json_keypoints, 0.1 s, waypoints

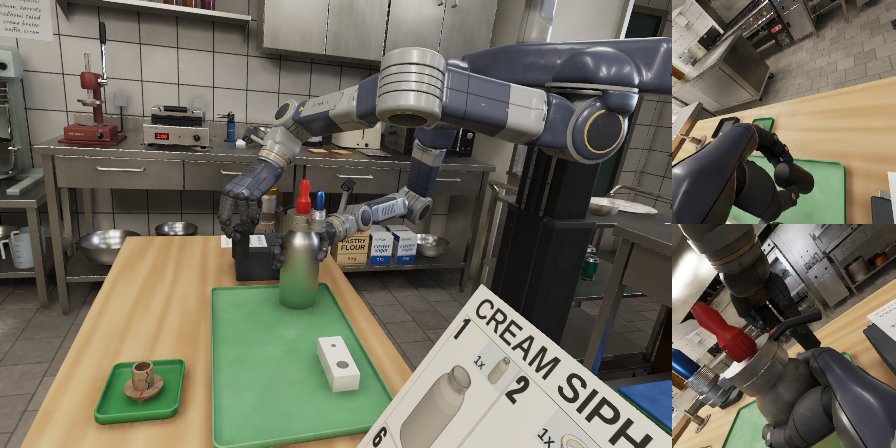R 482 21 957, 28 94 -18, 96 -28 2, 62, tips 16 11 124, 21 93 126, 5 83 124, -13 89 121, -27 96 106. L 590 -27 991, 0 0 -100, -82 -57 0, 25, tips 15 -28 124, 24 -69 125, 6 -67 125, -10 -43 56, -22 -42 51. Base. Camera 664 758 1266, -30 -90 -30, -95 29 9
{"right": {"points": [448.5, -92.1, 978.5, 442.1, 32.6, 956.3, 521.0, 9.8, 957.8], "thumb": [15.6, 10.8, 124.3], "index": [20.8, 92.6, 125.8], "middle": [4.9, 83.4, 124.3], "ring": [-12.9, 88.6, 121.4], "little": [-27.3, 96.3, 106.5]}, "left": {"points": [589.4, -27.2, 1110.8, 571.3, -40.1, 990.7, 608.2, -14.2, 990.8], "thumb": [14.9, -27.7, 123.7], "index": [23.8, -68.5, 125.1], "middle": [5.9, -67.1, 124.7], "ring": [-10.0, -43.2, 55.9], "little": [-21.8, -41.9, 50.9]}, "base": [0.0, 0.0, 0.000]}

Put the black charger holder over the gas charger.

{"right": {"points": [449.8, -91.8, 976.1, 450.2, 30.8, 954.6, 513.8, 12.8, 954.6], "thumb": [14.0, 35.7, 122.0], "index": [20.3, 84.5, 126.7], "middle": [5.0, 81.6, 124.5], "ring": [-13.0, 88.4, 121.4], "little": [-26.3, 86.8, 110.2]}, "left": {"points": [567.9, -13.3, 1181.7, 552.6, -15.4, 1061.7, 582.4, -11.4, 1061.6], "thumb": [16.9, -47.7, 117.7], "index": [22.0, -56.4, 122.0], "middle": [5.8, -58.9, 121.5], "ring": [-9.9, -42.8, 55.8], "little": [-21.2, -41.0, 51.5]}, "base": [0.0, 0.1, 0.000]}
